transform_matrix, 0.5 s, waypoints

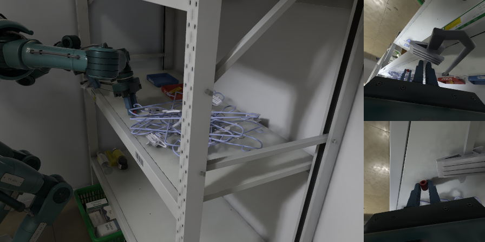R 411 -360 14, 6 -25 -97, 98 20 1, 20. L 419 -113 54, 14 -60 -79, 97 22 0, 7. Base. Camera -322 -1239 507, 69 59 -42, 67 -75 5
right matrix: -0.192 0.980 0.061 0.411 0.946 0.201 -0.253 -0.360 -0.260 0.009 -0.966 0.014; gripper: 0.020
left matrix: -0.177 0.974 0.139 0.419 0.768 0.225 -0.599 -0.113 -0.615 0.000 -0.789 0.054; gripper: 0.007
base: 0.000 0.000 0.000

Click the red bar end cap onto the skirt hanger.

right matrix: -0.192 0.980 0.061 0.413 0.947 0.201 -0.252 -0.362 -0.260 0.010 -0.966 0.026; gripper: 0.000
left matrix: -0.177 0.974 0.140 0.419 0.768 0.225 -0.599 -0.113 -0.616 0.001 -0.788 0.054; gripper: 0.000
